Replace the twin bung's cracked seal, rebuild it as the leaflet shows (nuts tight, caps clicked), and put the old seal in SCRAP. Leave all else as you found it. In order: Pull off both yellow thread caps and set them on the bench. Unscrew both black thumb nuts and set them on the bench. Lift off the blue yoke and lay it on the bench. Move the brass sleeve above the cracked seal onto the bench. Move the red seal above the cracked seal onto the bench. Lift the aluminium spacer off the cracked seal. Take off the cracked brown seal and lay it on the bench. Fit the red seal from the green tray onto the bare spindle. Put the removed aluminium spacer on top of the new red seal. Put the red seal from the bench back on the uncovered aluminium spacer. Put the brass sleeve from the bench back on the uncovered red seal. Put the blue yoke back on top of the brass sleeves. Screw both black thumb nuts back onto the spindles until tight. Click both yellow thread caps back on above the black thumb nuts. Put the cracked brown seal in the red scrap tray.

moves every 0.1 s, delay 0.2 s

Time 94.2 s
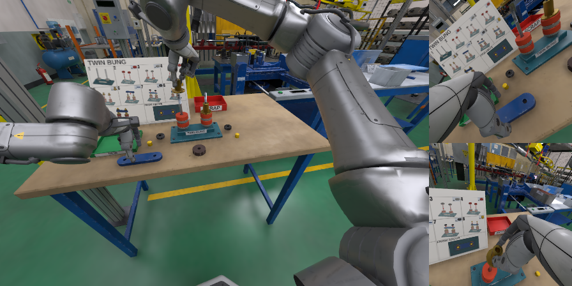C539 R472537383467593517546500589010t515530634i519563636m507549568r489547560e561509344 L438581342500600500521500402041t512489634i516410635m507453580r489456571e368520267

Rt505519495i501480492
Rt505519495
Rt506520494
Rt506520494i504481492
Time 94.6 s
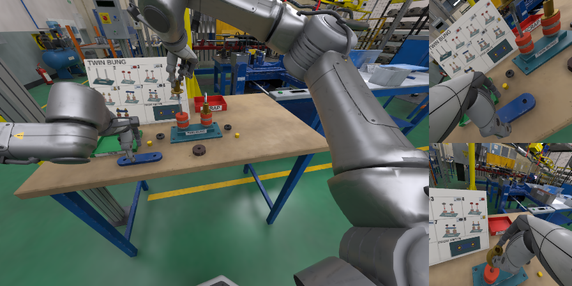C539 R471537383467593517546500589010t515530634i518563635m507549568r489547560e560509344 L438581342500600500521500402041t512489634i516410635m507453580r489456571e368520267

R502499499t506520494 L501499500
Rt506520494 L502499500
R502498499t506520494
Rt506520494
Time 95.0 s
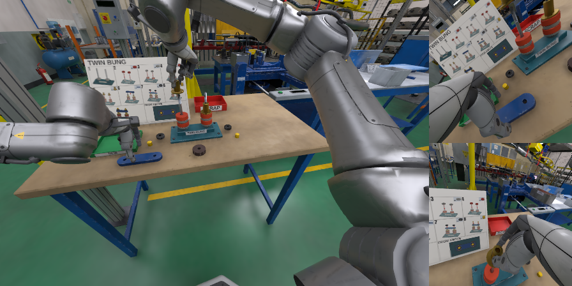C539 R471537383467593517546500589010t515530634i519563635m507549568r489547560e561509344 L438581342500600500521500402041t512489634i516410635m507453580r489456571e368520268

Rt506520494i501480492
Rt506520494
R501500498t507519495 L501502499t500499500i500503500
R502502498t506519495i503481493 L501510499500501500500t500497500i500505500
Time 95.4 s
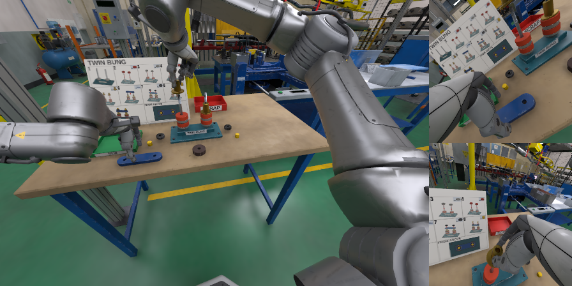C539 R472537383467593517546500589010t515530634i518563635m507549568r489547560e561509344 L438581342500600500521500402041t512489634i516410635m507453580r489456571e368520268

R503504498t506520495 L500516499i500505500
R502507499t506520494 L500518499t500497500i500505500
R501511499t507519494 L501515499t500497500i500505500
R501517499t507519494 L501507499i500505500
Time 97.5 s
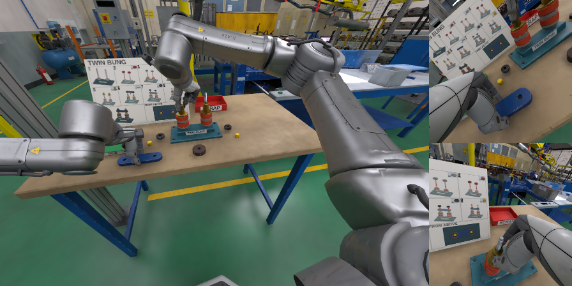C539 R472560383467593518546500589010t515530634i517564635m507549568r489547560e563520348 L438589343500600500521500402021t514477634i517426635m507453575r489456566e367526269

Ri500501499 L503481501t501480495m500500497r500499497
Rt500499500 L506476503t501480495m500500497r500499497
R502496498t499496500i499504500 L508473506t501480495m500499497
R504489497t499492500i499511500m500500503r500498504 L511471510t501480495r500499499e512482508
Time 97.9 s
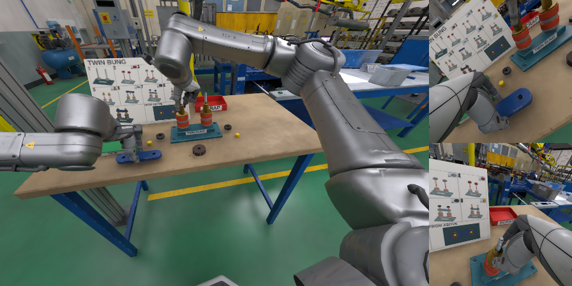C539 R472559383467593517546500589013t515528634i517566635m507549568r489547560e563519348 L439583343501600500521500402021t514477634i517427635m507453570r489455562e369522269

R509480497500499499500t498491500i499513500m500499507r500499505 L514471512t501480495r500499499
R517470498500497498500t498490500i500513500m500499504r500499506 L518471514t501480495
R524464500499495496500t498492500i500511500m500499507r500499506 L519473516t501480495
R531464505499491494500t499495500m500500506r500499505 L520474517t501480495
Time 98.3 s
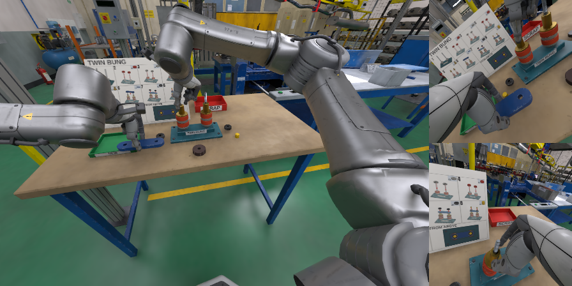C539 R474555382467593517546500589024t514521634i516575635m507548571r489545563e565517347 L443573347501600500521500402021t514477634i517427635m507452568r489454561e373516272

R536475509498488492500t500499500m500500506r500498504 L520474517501500501500t501480495
R538498510498486491500t500501500i500501500 L520474517t501480495
R537521510498486491500t500502500 L519475517t501480495
R533535508498487492500r500500501 L518475518t501480495e522487513
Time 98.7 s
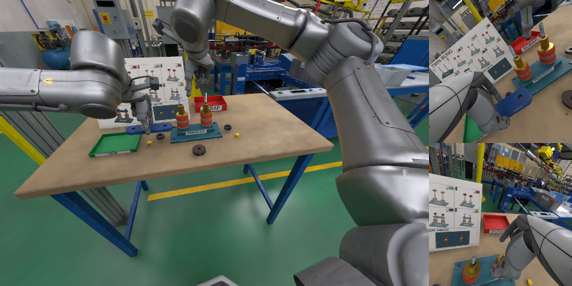C539 R486542384474596512534498594037t513514634i516586635m507547579r489544570e576511343 L451562354500600500521500402021t514477634i517427635m507452568r489454560e381511279

R530540507498488492500 L518474517t501480495
R529541507499489492500 L519474516t501480495
R529541507499489492500 L519475516t501480495
R529542506498489492500 L519476517t501480495
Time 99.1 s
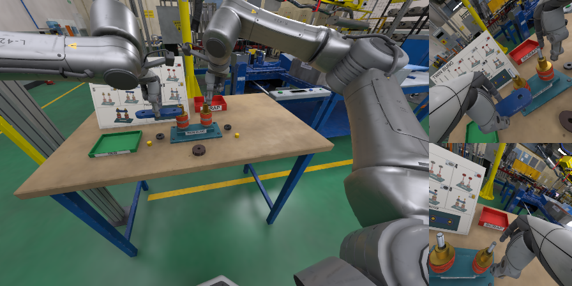C539 R503557389486599504512497599035t513515634i516586635m507548580r489543571e593521340 L460550363500600500521500402021t514477634i517427635m507452568r489454560e393504286

R527539506498489493500 L520478518t501480495
R523533505499491494500 L522481520t501480495
R517524503499493496500 L522485520t501480495
R508512501 L522491520501499500500t501480495
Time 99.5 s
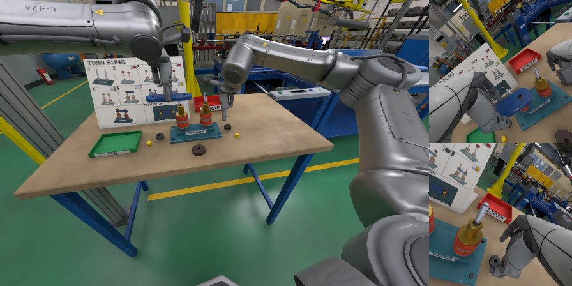C539 R516575392497600501495499600035t513516634i516586635m507548580r489543571e603528338 L469541372500600500521500402021t514477634i517427635m507452568r489454560e405500292

L521496520t501480495e531501515
L519501517t501480495e527503513
L515504513t501480495e520506511
L510508509t501480495e513508509
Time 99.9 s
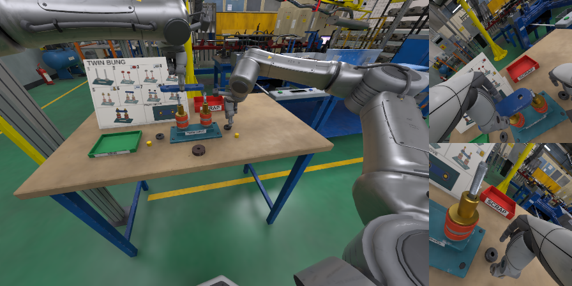C539 R519580393499600500491500600035t513516634i516586635m507548580r489543571e604529337 L478538381500600499521499402021t514477634i517427635m507452568r489454560e417500298

L506508506t501480495
L503505502t501480495
L500500499t501480495
Lt501480495
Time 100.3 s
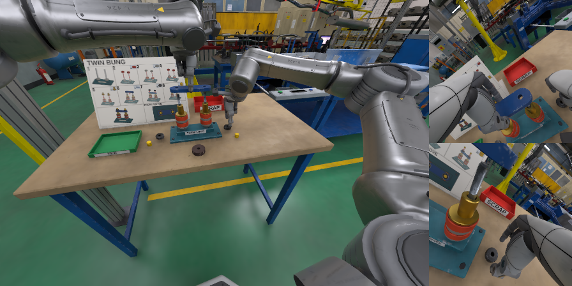C539 R519580393499600500491500600035t513516634i516586635m507548580r489543571e604529337 L483541385500600500521500402021t514477634i517427635m507452568r489454560e421502300

Lt501480495
Lt501480495
Lt501480495
R498499499 L498498498t501480495
Lt501480495
Lt501480495
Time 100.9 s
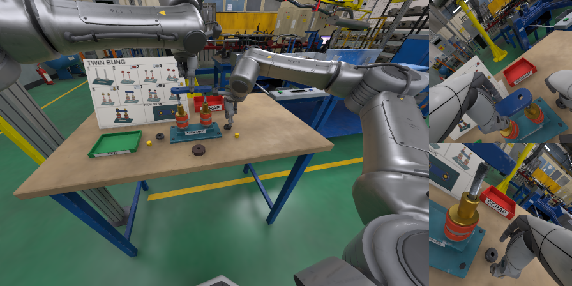C539 R519580393499600500491500600035t513516634i516586635m507548580r489543571e604529337 L483541386500600500521500402021t514477634i517427635m507452568r489454560e421502300

Lt501480495
Lt501480495
Lt501480495
L499502498t501480495
L499507498500499500500t501480495
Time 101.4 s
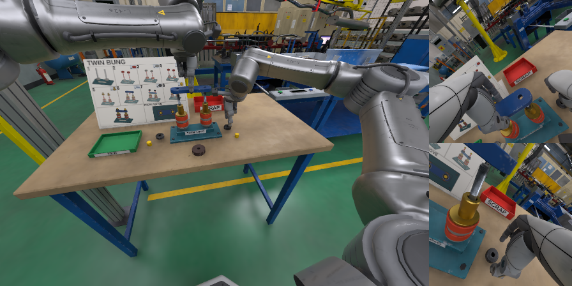C539 R519580393499600500491500600035t513516634i516586635m507548580r489543571e604529337 L483541385500600500521500402021t514477634i517427635m507452568r489454560e421502300

L499511499t501480495
L499514499t501480495
L499517498t501480495
L499519498t501480495
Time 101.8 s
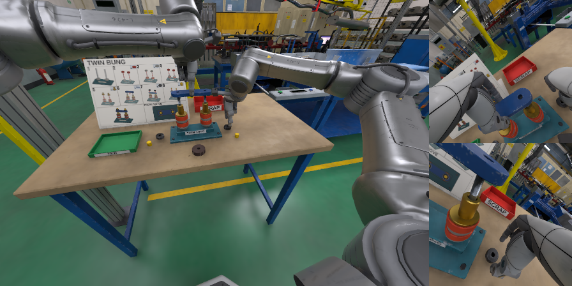C539 R519580393499600500491500600035t513516634i516586635m507548580r489543571e604529337 L483545386499600500522500403021t514477634i517427635m507452568r489454560e420504301

L499516498t501480495
L499511499t501480495
L500504499500500499500t501480495
L500500498t501480495
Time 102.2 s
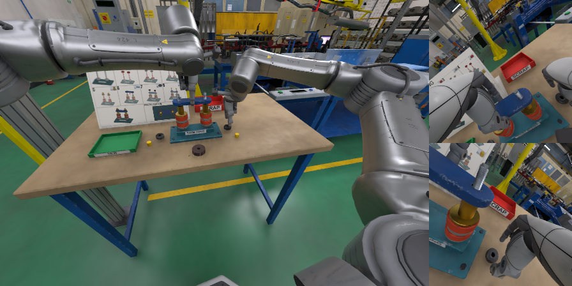C539 R519580393499600500491500600035t513516634i516586635m507548580r489543571e604529337 L482554385499600500522500403021t514477634i517427635m507452568r489454560e418508303

Lt501480495
Lt501480495
L499500499t501483496i502517496
L499499499t501493499i501507499
L499498498t500499500i500499500
Lt500501500
Li500499500
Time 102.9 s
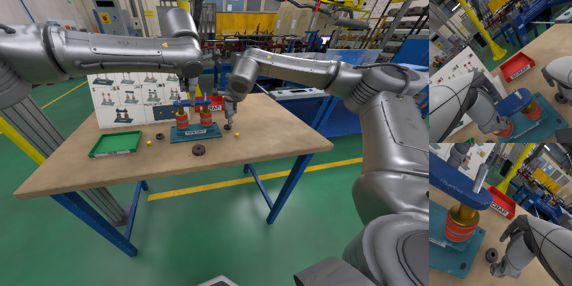C539 R519580393499600500491500600035t513516634i516586635m507548580r489543571e604529337 L483554385500600500522500402023t514478634i517426636m507452568r489454560e418509303

Lt500501500
L499498499t500502500i500498500
L499492499t499506500i500493500m500501502r500501502e505495500
L499485498t499507500i500490500m500501506r500501506
L490479496t500504500m500501509r500501506
L479478494t500501500m500501508r500501506
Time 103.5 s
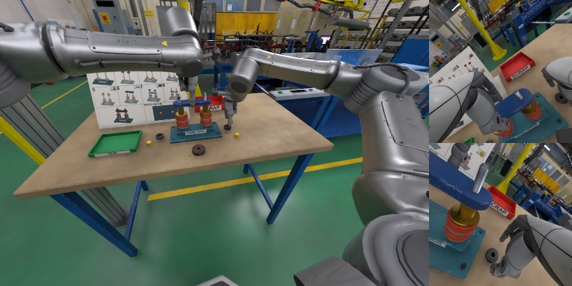C539 R519580393499600500491500600035t513516634i516586635m507548580r489543571e604529337 L482552385500600500522500403030t513482634i517420636m507452569r489454561e418506302

L465486491t500499500m499500506r500501505
L455498488r500501505
R499498498500500499500 L455513488m500499502r500501503e463508486
L461526488m500500501e467512488
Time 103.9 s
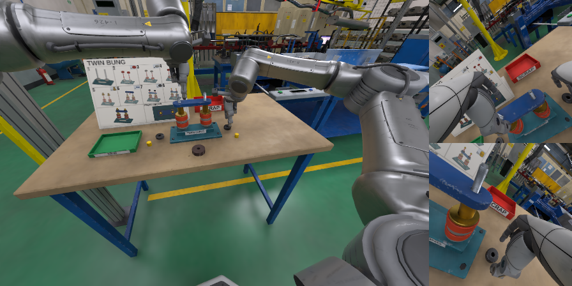C539 R519580393499600500491500600035t513516634i516586635m507548580r489543571e604530338 L471545383500600500522500403034t513485634i517414636m507453579r489456569e407505296

R500499499 L469537489
L476542490
L479545491
L480545491
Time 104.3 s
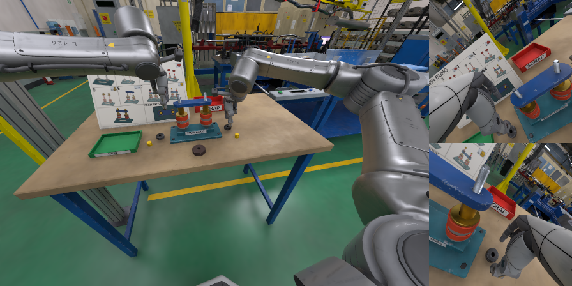C539 R519580393500600500491500600035t513516634i516586635m507548580r489543571e604529338 L457556379500600500522500402034t513484634i517414636m507453580r489457571e396510292

L482539491500499500500e484520496
L485532492
L491519495
hold
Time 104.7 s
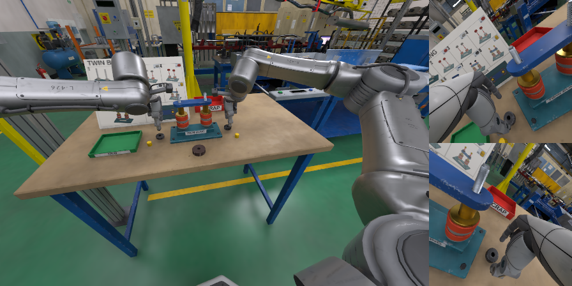C539 R519580393500600500491500600035t513516634i516586635m507548580r489543571e604529338 L448577375500600500523500403034t513484634i517414636m507453580r489457571e386521289

L499500499
hold
Rt500499500i500499500 Li500501500
R500506499t500503500i500495500 L499506499t501497500i500505500
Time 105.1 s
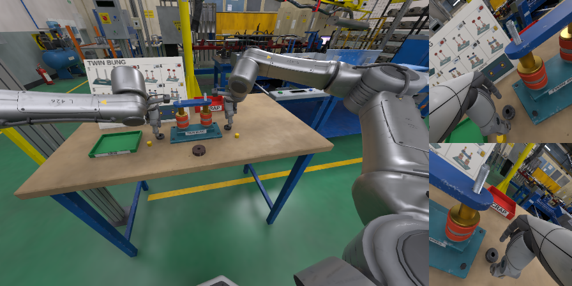C539 R519580393500600500491500600035t513516634i516586635m507548580r489543571e604529338 L446580374500600500523500403034t513484634i517414636m507453580r489457571e385522289

R500514499 L499514499t501496500
R500518499i500495500 L499518499i500505500
R500516499t500503500i500495500 L499517499t501497500i500505500
R499510498t500503500i500495500 L500511498t500497500i499505500
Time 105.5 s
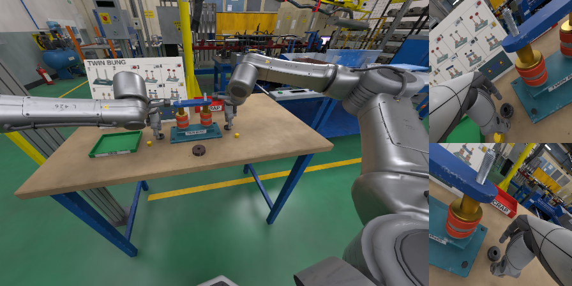C539 R519584393500600500491500600031t513518634i516582635m507548580r489543571e604531338 L446584375500600500523500403029t513481634i517418636m507453580r489457571e384524289

Rt501504500i500495500 Lt500497500i499506500
Rt501505500i500495500 Lt501496500i500506500
R500499499t501505500i500495500 L499499499t501496500i500506500
Rt501505500i500495500 Lt500496500i500507500
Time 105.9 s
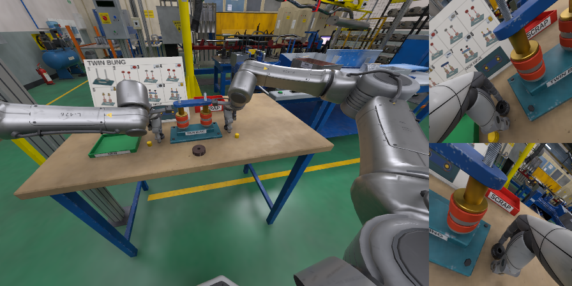C539 R519588393500600500491500600023t514522634i516575635m507548580r489543571e604533338 L446588374500600500523500403022t514478634i516425636m507453580r489457571e384527290

Rt501505500i500495500 Lt501496500i500507499
Rt501505500i500500499 Lt499500500i500503499
Rt501506499i501494499r500500499 Lt500493499i501508498r500500499
Rt501513497i502486496m500500497r500500497 Lt501485497i502515496m500500497r500500497
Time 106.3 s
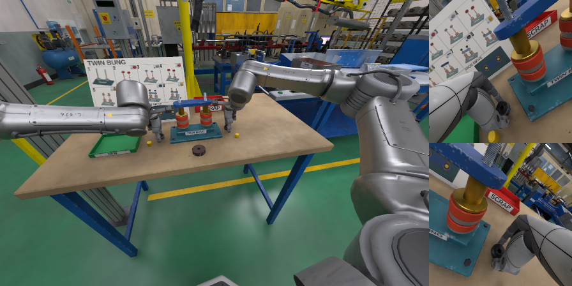C539 R519588393500600500491500600017t514526635i516572636m507548580r489543571e604533338 L446588374500600500523500403018t514476634i516429636m507453580r489457571e384527290

Rt501519495i503478494 Lt502478494i503520493
Rt501519494m500500496r500500497 Lt502479494m500500496r500500497
Rt501520494i503479493m500500497r500500497 Lt502478494i504521493m500500497r500500497
Rt501521494m500500497r500500497 L500498499t502479495m500500497r500500497
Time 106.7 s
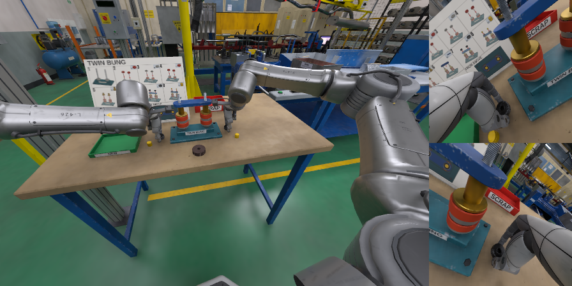C539 R519588393500600500491500600015t515527634i516571635m507548577r489543569e604533338 L446588374500600500523500403016t515474634i516431635m507453577r489457568e384528290

R499489498t501521494m500500497r500500497 L500490499t502479495m500500497r500500497
R499477498t501521494m500500497r500501497 L500478499t502479494m500500497r500499497
R497465498501497500500t501521494m500500497r500501497 L501465499500503500500t502478494i502520493m500500497r500499497e504480496
R495457498500493500500t501521494m500500497r500501497 L502457499500507500500t502478494m500500497r500499497e503476493
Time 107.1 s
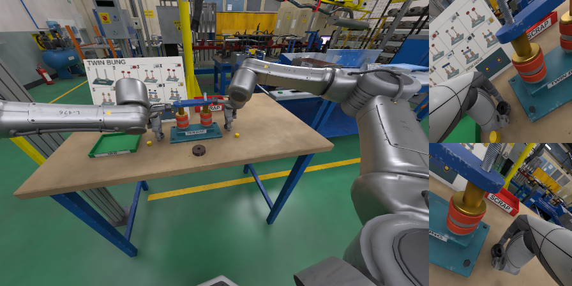C539 R519586393500600500491500600015t515527634i516571635m507548574r489544565e604532338 L446586374500600500523500403016t514474634i518431635m507453573r489456565e384527290

R493453497500488500500t501521494m500500497 L505453500500512500500t502479494m500500497r500499498
R489452497500485500500t501521494m500500497r500501498 L508453502500515500500t502479495m500499497r500499498
R487453497500484500500t501521494m500501497 L514455504500516500500t502479495r500499499
R485454496500483500500t501521494r500502499 L520458506500517500500t502479495m500499499r500499499
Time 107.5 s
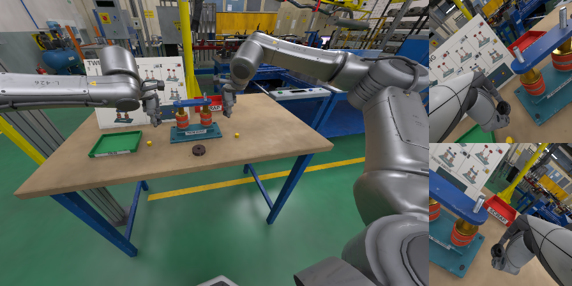C539 R517567392500600500478500597015t515527634i516571635m507548570r489545562e604526337 L448568375500600500510500400016t515474634i517431635m507453570r489455561e385517287

R480457495500483500500t501521494 L527462508500517500500t502478494m500499499
R474462494500484501500t501521494 L531464509500516500500t502478494
R468468492500484501500t501521494 L531466510501516499500t502478494e526489514
R466473491500485500500t501521494 L529469509501515499500t502478494
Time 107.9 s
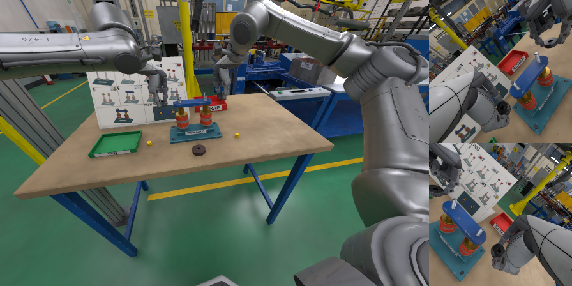C539 R509548391500600500454500589016t515527634i516571635m507549567r489547560e600521338 L458550378500600500484500401017t515474634i517431635m507452568r489454560e390511288

R471485492500488500500t501521494 L523481506501512500500t502478494
R480499495501492500500t501521494 L515496503500508500500t503478494
R490505497t501520494 L508502502t503478494
R496502498500499501500t501520494 Lt503478494
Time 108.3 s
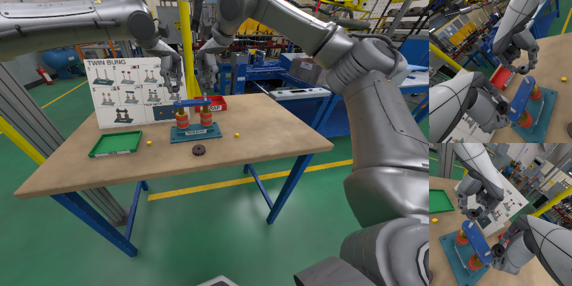C539 R496540388500600500437500578016t515527634i516571635m507549567r489547560e589518341 L469540382499600500465500406017t515474634i517431635m507451567r489454560e401507293

Rt501520494 L499499498501500499500t503478494
Rt501521495 Lt503479494
R500499498t501521495 L499499498t503479494
R500502499t501521495 L500502499
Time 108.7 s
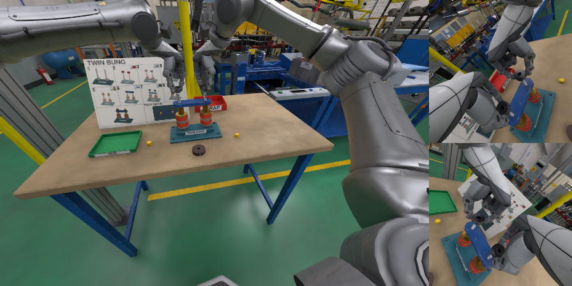C539 R494541387500600500435500576016t515527634i516570635m507549567r489547560e588520342 L471541383500600500463500407017t515474634i517431635m507451567r489454560e401508295

R500506499t501521494 L500506499
R500508499t501521494 L499508499
R499509499t501521494 L499508498
R499508499t501521494 L499508498
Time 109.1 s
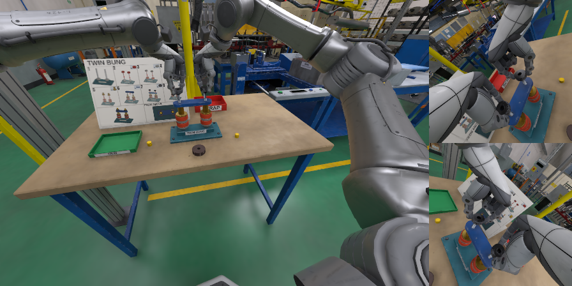C539 R495543388500600500435500576016t515527634i516570635m507549567r489547560e589520342 L471543383500600500463500407017t515474634i517431635m507451567r489454560e401509295

R500508498t501521494 L499508499
R500508498t501521494 L499508499
R500508499t501521494 L500508498
R500505499t500520494 L499505498
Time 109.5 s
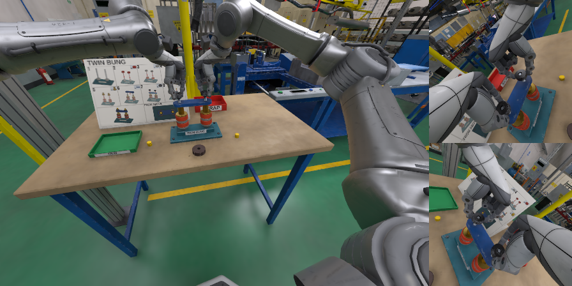C539 R495547388500600500436500576016t515528634i516571635m507549567r489547560e590522342 L471547383501600500463500407017t515474634i517431635m507451567r489454560e400511295

Rt500520494
R500499498t500520494
Rt500520494
Rt500517496i503482495 Lt503482496i502517495
Rt500507498i501492498 L500498498t501492498i501507498
R500497498t500499500i500501500 L500497498500500501500t500501500i500499500
hold
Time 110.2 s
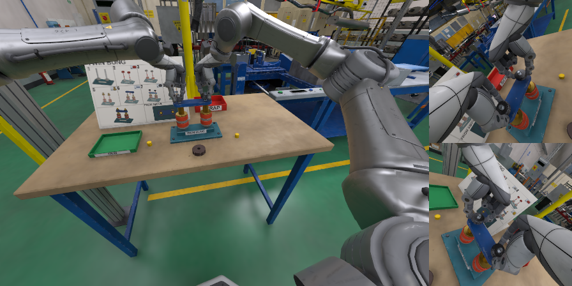C539 R495549388500600500435500576016t515528634i516571635m507549567r489547560e590523342 L471549383501600500463500407017t515474634i517430636m507451567r489454560e399512295

Rt500499500 Lt500501500
Ri500500499 Li500500499
Rt500498500i500501500 Lt500502500i500499500
R500499498t499495500i500506500m500499503r500499502 L499499498t499506500i500493500m500501503r500501502
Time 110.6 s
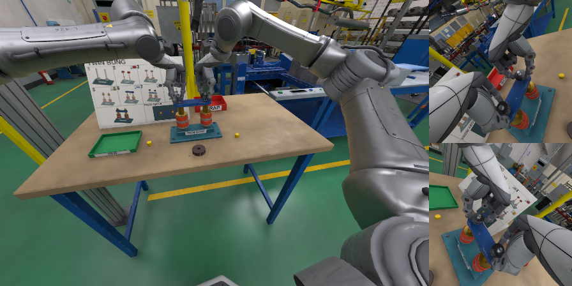C539 R495549388500600500435500576019t515526634i516574635m507549567r489547560e590523342 L471549383500600500463500407020t514476634i517428636m507451567r489454560e400512295

R501499497t499492500i501511500m500498507r500498506 L498499496t499509500i500488500m500502507r500501506
R502499496i500509500m500498508r500497507 L498500494t499506500m500502508r500502508
R503499495i500504500m499499508r500498507e503498498 L498500492t500502500m500501508r500502507
R516500492m499500506r500499505 L502500480t500499500i499499500m500500506r500501505e492496493
R532499488 L506499465e487493487
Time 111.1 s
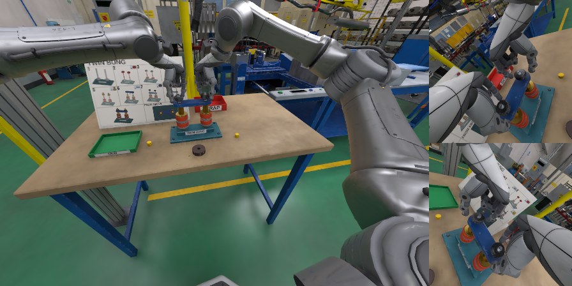C539 R495549387500600500435500576029t513519634i516583635m507547574r489545566e591523342 L470549382500600500463500407031t513483634i517417635m507453574r489455566e399512295

R531499486r500500502 L504498466i500503500r500500502e487495488
R518498485i501492500 L497499476i501512500
R497498486i501496500m500500501 L486499492i500510499m500500501
R482500488i500499500 L480501507i500502500
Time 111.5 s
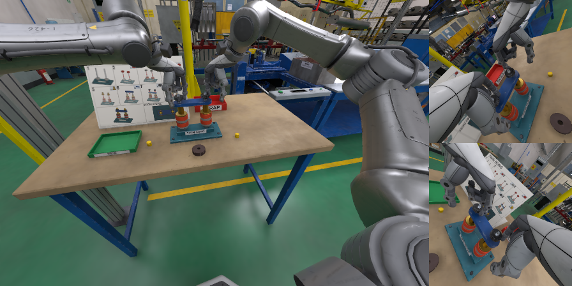C539 R505549383499600500436499577032t513518634i515586636m506547579r489544571e601523337 L472549371500600501463501407035t513482634i516410636m507453579r489456571e393509290

R474501492 L480501518i500499500
R468501496i501508501 L480501525i498492501
R472501504i500513501 L487502525i497484502
R483502511i499516501 L498503520i497479502
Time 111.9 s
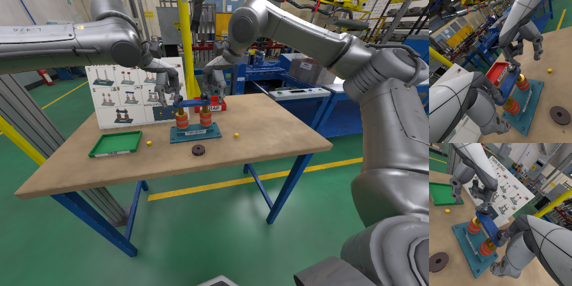C539 R501549379499600500436499577026t513518634i516573634m507546580r489544571e598522339 L466549373500600500462500407024t513482634i518430634m507453580r489457571e390511289

R502501512i499507500 L513501506500500500500i498484501
R517497508i500499500 L521497490i500499500
R526496504i500496500 L521496478i501504500e503493499
R529498501i500492500 L517498473i501507500e500492496
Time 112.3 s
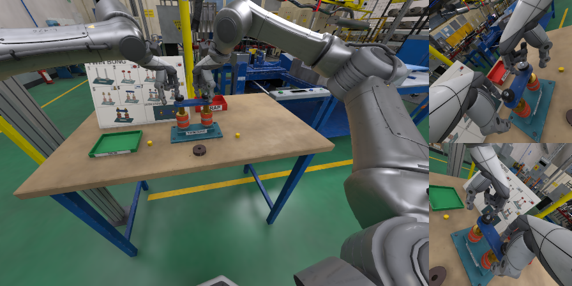C539 R496550382500600499436500576033t513518634i516589635m506547580r489544571e594522340 L466550379500600499463500407034t513482634i515410635m507453580r489457571e395512291

R526499496i499485500 L510499475i503516500
R516498488i501483500 L500498479i502522500
R498498486 L486499492i501516499
R482500488i501500500 L479501507i500501500
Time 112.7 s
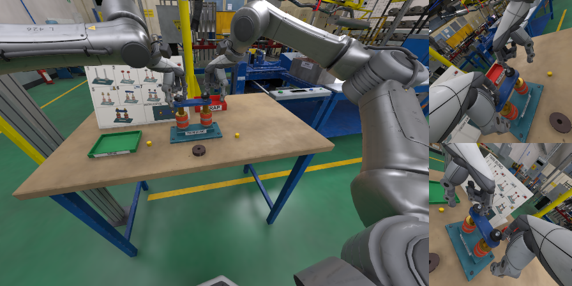C539 R505549383499600500436500576033t513518634i516587635m506547580r489544571e601523337 L472549371500600500463500407035t513482634i516408636m507453580r489457571e393509289

R473501493i500503500 L479501519i499496500
R470501496i500509501 L482500525i499492501
R474502503i499515502 L489502524i497484502
R483502510i499517502 L499503519i497479503
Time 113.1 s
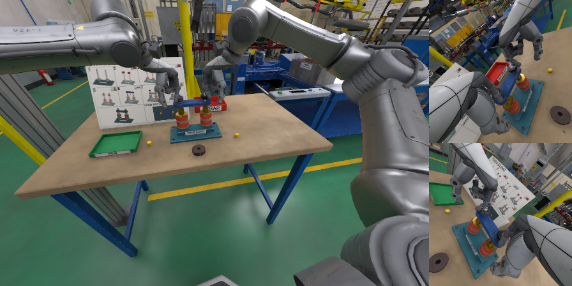C539 R499549379500600500436499577025t513518634i517572634m507547580r489544571e595522341 L464549374500600500463500407024t513482634i518431633m507453580r489457571e391512290

R501501511i499510500 L513502505i498483501
R517498509i499500500 L520497490i500498500
R526496505i500496500 L521496479i501504500e503493499
R529498501i500491500 L518498474i501508500e500493496
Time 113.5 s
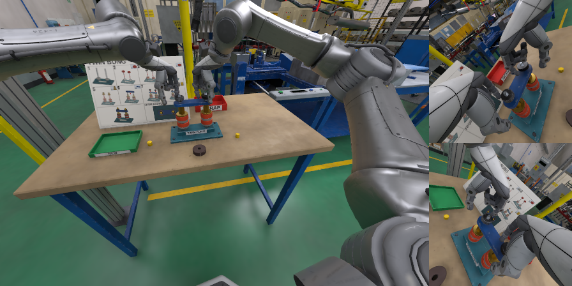C539 R495550381500600499435501576033t513518634i516588636m506547580r489544571e593522341 L465550379501600499463499407033t513482634i515412636m507453580r489457571e394512291

R525499495i500485499 L510499474i503516500e496495494
R516498488i501484499 L500499479i502521500e493499494
R498498486i501491499 L486499493i501515499
R482500488i500500501 L479501507i500501500
